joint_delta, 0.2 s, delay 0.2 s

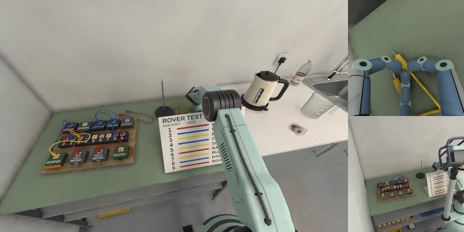R joints 3 62 60 -41 36 -103, 725 -132 855, 34 -41 -85, -56 64 -53, 10, tips 0 -17 132, 11 5 133, -10 4 133. Torso joints 302. Base. Camera 48 196 1554, 67 -12 -73, -18 -98 0

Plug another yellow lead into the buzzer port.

R501503497500501499490t500504498i494497496m505499496 B500500500
